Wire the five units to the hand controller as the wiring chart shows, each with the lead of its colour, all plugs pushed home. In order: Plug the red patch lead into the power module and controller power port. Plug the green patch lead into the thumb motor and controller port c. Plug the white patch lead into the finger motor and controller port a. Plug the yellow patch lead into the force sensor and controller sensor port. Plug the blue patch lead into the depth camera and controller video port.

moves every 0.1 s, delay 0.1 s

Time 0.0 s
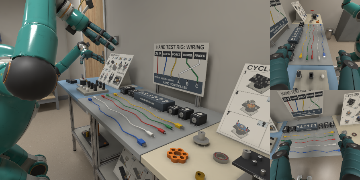C515 R471499412564560548556506417126t500425646i512574647m488574647e448519334 L427528536551544426417503444126t500575645i512426647m488426647e341552572

hold
R500498500 L500497500
R499492500e501493501 L500491500e501493499
R498484499e501486501 L499483500e500485498
R499477499501500499500e499480500 L499477500501500499500e500479498
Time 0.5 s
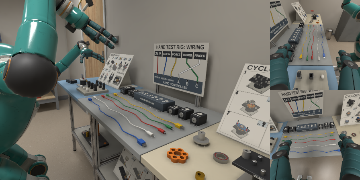C515 R471497412564560548556506417126t500425646i512574647m488574647e448518334 L427525536551544426417503444126t500575645i512426647m488426647e342550572

R499473500e497475499 L499474499e501476498
R499473500e496474499 L499473499e501475498
R499477500e496477498 L500476500e500477497
R499480499500500499500e496479497 L500479500500500500500e499478496
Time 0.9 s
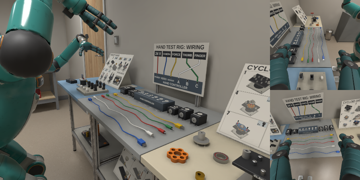C515 R470485411565559548556507417126t500425646i512574647m488574647e447507334 L427514536552544426417504444126t500575645i512426647m488426647e342540571

R499478499e495478497 L500477500500500499500e497476496
R499478500e494477496 L499477500e497475496
R499480500e493478496 L499480500e497477495
R500480500e492478495 L500480500e497476494
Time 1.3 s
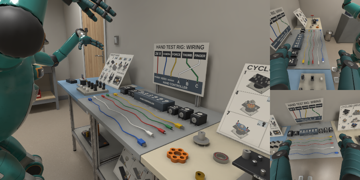C515 R470475411566558548556506417126t500425646i512574647m488574647e445497332 L426504536552543426417505444126t500575645i512426647m488426647e341529570

R500480500e491477494 L500480500e496475493
R500481500e489476493 L500481500e496475492
R501486501e487478492 L501488501500500501500e495477491
R503493502499500501500e488482492 L502495501e495482490
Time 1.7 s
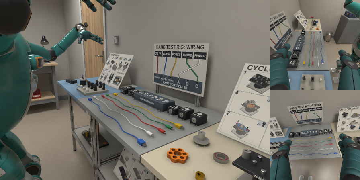C515 R470467411566558548556506417126t500425646i512574647m488574647e441486330 L426495536552543426417505445126t500575645i512426647m488426647e340519567

R504502503499500502500e494491496 L503503502499499502500e497493494
Re499499499 L502506501e499500498
R502502501
hold
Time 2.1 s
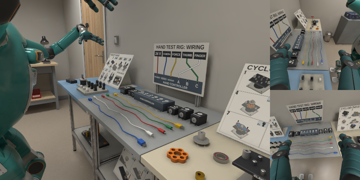C515 R471468412564560547555506417126t500425646i512574647m488574647e438482328 L427497536551544426417502444126t500575645i512426647m488426647e339515564

hold
hold
L500498500 B501497500
B503493501
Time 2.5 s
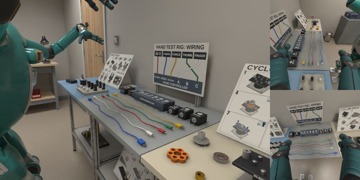C515 R471467412564560548555506417126t500425646i512574647m488574647e438482328 L427496536551544426417503444126t500575645i512426647m488426647e339514564

B504488502
R501500498 B506483502
B508479502
B509475503
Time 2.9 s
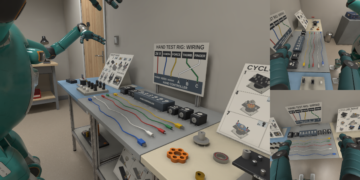C515 R476467408564560548556506417126t500425646i512574647m488574647e443482325 L431496533552544426418503443126t500575645i512426647m488426647e342514561

B510472504
B512469504
B513466504
B513464505
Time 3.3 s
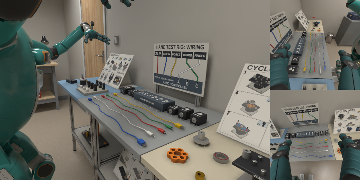C515 R487467401564560549557506418126t500425646i512574647m488574647e454482318 L441496525553544427418503443126t500575645i512426647m488426647e351514553

B513464505
B514464505
B514464505
B513465504
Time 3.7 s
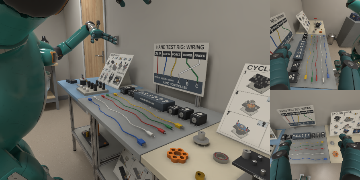C515 R501467393563560550558506419126t500425646i512574647m488574647e469482309 L453496516554544428419503441126t500575645i512426647m488426647e363514543

B512467504
B511469504
B510472504
B509475503
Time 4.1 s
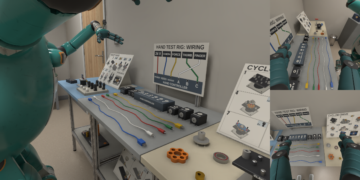C515 R514467385562560550559506420126t500425646i512574647m488574647e483482301 L464496508555544429420503440126t500575645i512426647m488426647e373514533

B508479503
B506484502
B504489501
B502494501
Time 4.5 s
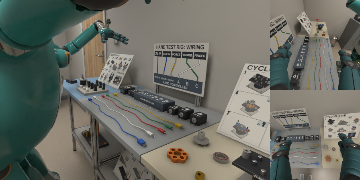C515 R521467381562560551560506420126t500425646i512574647m488574647e492482296 L471496503555544429420503440126t500575645i512426647m488426647e381514527

hold
hold
hold
hold
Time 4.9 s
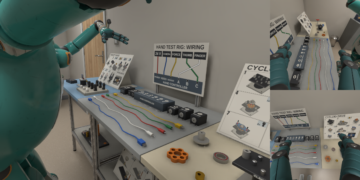C515 R522467381562560551560506420126t500425646i512574647m488574647e493482296 L471496503555544429420503440126t500575645i512426647m488426647e382514526

hold
R500508501499498501500t500506500i500494500m500494500 L497506499501500501500t500493500i500507500m500507500
R499517502498495502500t500512500i500488500m500488500 L493512499503501502500t500488500i500512500m500512500
R499522503498493503500i500489500m500489500 L491515499504501503500t500488500i500512500m500512500
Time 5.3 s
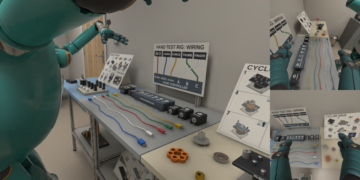C515 R522469381560561552561506421125t500428646i512570647m488570647e494483296 L470498503555545429420503440124t500571646i512430647m488430647e381515526

R499524503497492503500t500510499i500490499m500490499 L490517498504501503500t500490500i500511500m500511500
R498528504496489504500t500507500i500489500m500489500 L488519498505501504500t500493500i500511500m500511500
R498532504495487505500t500506500i500489500m500489500 L487521498507501505500t500495500i500511500m500511500
R499534505494485505500t500505500i500488500m500488500 L486522498508502506500t500495500i500511500m500511500
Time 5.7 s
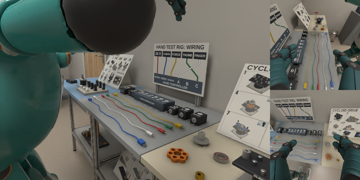C515 R521481383549567557572506431098t500441646i512556647m488556647e496494297 L466505502551553432419503441097t500559646i512445647m488445647e376516526

R499534505493484505500t500506500i500489500m500489500 L485523497508502506500t500494500i500511500m500511500
R498533505492484504500t500507500i500489500m500489500 L485522497509502506500t500493500i500511500m500511500
R498533505492484504500t500508500i500488500m500488500 L486521498509502506500t500492500i500511500m500511500
R498531505492484504500t500509500i500488500m500488500 L487520498509502506500t500491500i500512500m500512500
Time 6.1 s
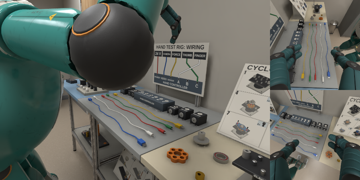C515 R520496385530576558586504449078t500448646i512543647m488543647e496504298 L459516501544566439417503444077t500552646i512457647m488457647e371516527

R499530505492484503500t500509500i500488500m500488500 L486521497508502507500t500491500i500512500m500512500
R499529505492484502500t500509500i500488500m500488500 L487520498508502507500t500491500i500512500m500512500
R499529505492484502500t500509500i500488500m500488500 L487519498509502506500t500491500i500513500m500513500
R498529506492484502500t500511500i500493500m500493500 L487519497509502506500t500489500i500507500m500507500
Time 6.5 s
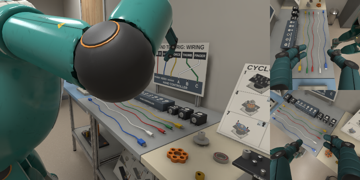C515 R519510387513584553596504471053t500458646i512529647m488529647e496508300 L453525500535577447415501447053t500542646i512471647m488471647e367515527

R498528506491484501500t500512500i500494500m500494500 L488518497509502506500t500488500i500506500m500506500
R498527505491484500500t500512500i500496500m500496500 L488518498509502505500t500487500i500504500m500504500
R499527505491484500500t500509500i500499500m500499500 L489518498509502505500t500494499i500502499m500502499
R498527505491483500500t500506498i500493498m500493498e507496508 L489519498509502506500t500493498i500507498m500507498
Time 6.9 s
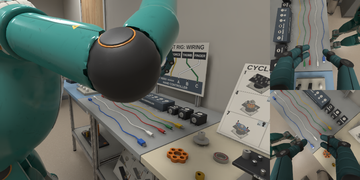C515 R518522389499590543600503495033t500472646i512522647m488522647e499509303 L447533499527586457414501449032t500528646i512478647m488478647e364514527

R499527506492484499500t500504500i500499500m500499500e507494508 L489518498509502506500t500496500i500501500m500501500
R499527505492484498500t500505499i500496499m500496499 L488518497509502505500t500494499i500503500m500503500
R498527505492484498500t500510497i500494498m500494498 L489519497509502505500t500490497i500506498m500506498
R497527505492484497500t500501500i500501500m500501500e507504514 L490519498509502505500t500499500i500499500m500499500
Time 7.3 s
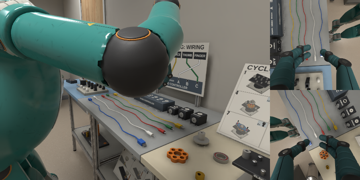C515 R517534391492595529598502520023t500478645i512519646m488519646e502509308 L442542498518593469412501452023t500522645i512481646m488481646e362513528

R497527505492484496500t500499501i500503501m500503501e507497511 L490519498509502505500
R498527505492484496500e507499512 L489520498510501505500
R498528504492484496500 L490521498510501505500i500497501m500497501
R498527504493484496500 L492520498509502505500
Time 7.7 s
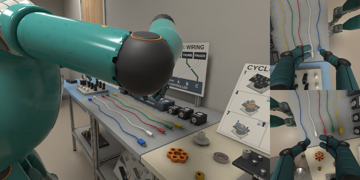C515 R516547393491599515590501543024t500479645i512520646m488520646e505509313 L437550498510598482411501454023t500521645i512481646m488481646e362514527

R498527504494485495500 L492520497508502504500
R498524504495487495500 L493519497507502503500e502500500
R498522503495489496500 L494518498507501503500e503495502
R499521502496490496500 L496517499506501503500e504498501
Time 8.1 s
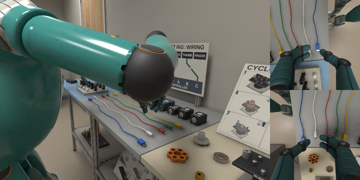C515 R515558394496600504579501561024t500479645i512520647m488520647e506514319 L434559497503600494410500457025t500522645i512480647m488480647e363515527

R499519502497491497500 L497516500505501503500
R499517501498495498500 L498515500
R500515500 L499514499
R500509500 L499509499
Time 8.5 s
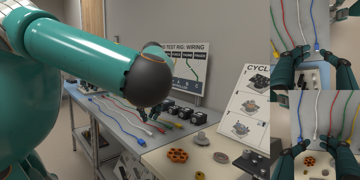C515 R515566395499600500572501569024t500479645i512520647m488520647e506517322 L432566497500600500409500458025t500522645i512480647m488480647e364516527

hold
hold
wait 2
R500509499501499499500 L497509502
R500519499 L495518503
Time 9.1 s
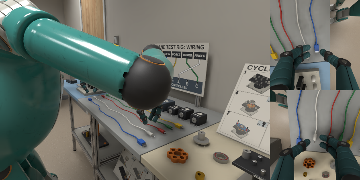C515 R515568395500600500572501569024t500479645i512520647m488520647e506518322 L432568496500600500409500458025t500522645i512480647m488480647e364517527

R500521499 L495520502
R501517499 L497517501
R501514499 L499514500
R500511500 L500511500
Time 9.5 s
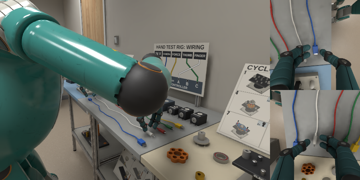C515 R515576394500600500572499570024t500479645i512520647m488520647e504521320 L430576497500600500409500458025t500522645i512480647m488480647e361519526

hold
L500502500
R500500500 L500500500
hold
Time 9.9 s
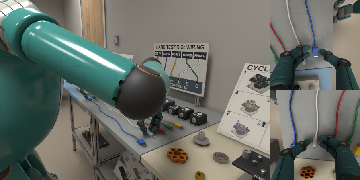C515 R515578394500600501572499570024t500479645i512520647m488520647e504523320 L430578497500600500409500458025t500522645i512480647m488480647e361520525

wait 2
R500501500 L500501500
R500502500 L500502500
R499503500 L500503500
R500504500 L500503500
R500504500 L500504500
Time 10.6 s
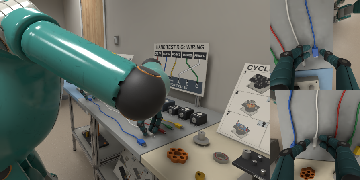C515 R515579394500600501572499570024t500479645i512520647m488520647e504523320 L430579497500600500409500458025t500522645i512480647m488480647e360521525

R500503500 L501504500
R500500500 L500499500
hold
hold
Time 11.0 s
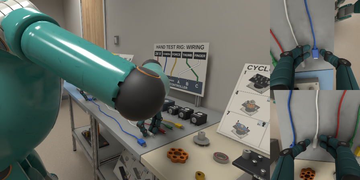C515 R515580394500600500572499570024t500479645i512520647m488520647e504523320 L430580497500600500409500458025t500522645i512480647m488480647e360521525

Rm500501500
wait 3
L500501500
L500503500
L500504500
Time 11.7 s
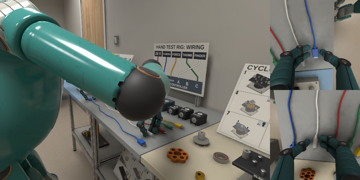C515 R515580394500600501572499570025t500479645i512520647m488521646e504523320 L430580497500600500409500458025t500522645i512480647m488480647e360521525

L500504500
L500503500
L500503500
L500500500
hold
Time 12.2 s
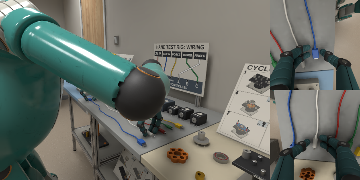C515 R515580394500600501572499570025t500479645i512520647m488521646e504523320 L430581497500600500409500458025t500522645i512480647m488480647e360522525

hold
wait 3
R495499496 L491499494
R489498492 L482498488
R488498492 L481499487
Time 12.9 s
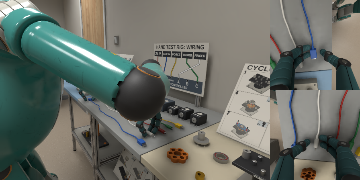C515 R514580393500600501572499570025t500479645i512520647m488521646e503523320 L428581496500600500409500458025t500522645i512480647m488479647e359521525

R491498494 L485498490
R497492498 L493491495
R504484502 L502484503
R518483510 L514484518
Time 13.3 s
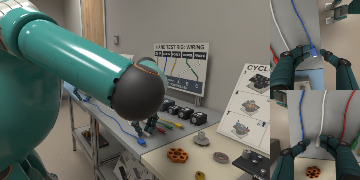C515 R511577391500600501572499570025t500479645i512520647m488521646e503521317 L423578492500600500409500458025t500522645i512480647m488479647e355519525

R531488516 L523488533
R536496520 L527495540
R534503518 L526503537
R521510511 L516510522
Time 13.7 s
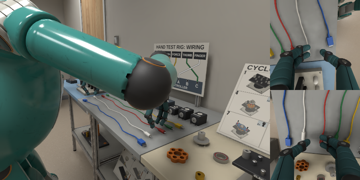C515 R524573398500600501572500570025t500479645i512520647m488521646e507519324 L432574507500600499409499458025t500522645i512480647m488479647e359516527

R507514504 L505514507
R500514500 L500514501
R498511498 L498511499501500499500
R494507496 L492506495
